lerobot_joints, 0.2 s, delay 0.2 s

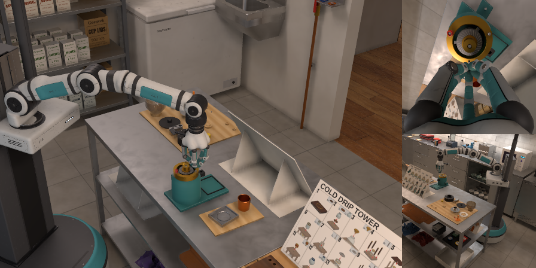R joints -8 61 39 0 79 -28, 790 98 972, 0 -1 -100, 81 58 0, 5, tips 0 -10 147, 11 -4 147, 7 9 147, -6 8 148, -10 -3 147. Torso joints 662. Base. Camera 1483 -1363 2146, -35 76 -54, 91 42 1
{"j1.pos": -7.7, "j2.pos": 61.4, "j3.pos": 39.5, "j4.pos": -0.3, "j5.pos": 78.9, "j6.pos": -27.7, "grip.pos": 3, "thumb_x.pos": 0.0, "thumb_y.pos": -10.2, "thumb_z.pos": 146.9, "index_x.pos": 10.6, "index_y.pos": -3.9, "index_z.pos": 146.9, "middle_x.pos": 6.7, "middle_y.pos": 9.0, "middle_z.pos": 146.6, "ring_x.pos": -6.0, "ring_y.pos": 8.0, "ring_z.pos": 147.5, "little_x.pos": -9.8, "little_y.pos": -3.3, "little_z.pos": 146.6, "t1.pos": 661.9, "forward.pos": 0.0, "left.pos": 0.0, "turn_left.pos": 0.0}

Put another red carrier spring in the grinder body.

{"j1.pos": -7.6, "j2.pos": 62.2, "j3.pos": 39.5, "j4.pos": 0.0, "j5.pos": 78.1, "j6.pos": -27.8, "grip.pos": 0, "thumb_x.pos": 2.0, "thumb_y.pos": -0.2, "thumb_z.pos": 141.8, "index_x.pos": -4.1, "index_y.pos": 0.0, "index_z.pos": 138.1, "middle_x.pos": -2.3, "middle_y.pos": -1.0, "middle_z.pos": 139.6, "ring_x.pos": 3.1, "ring_y.pos": -3.3, "ring_z.pos": 139.3, "little_x.pos": 0.3, "little_y.pos": 0.3, "little_z.pos": 140.6, "t1.pos": 661.9, "forward.pos": 0.2, "left.pos": -0.1, "turn_left.pos": 0.0}
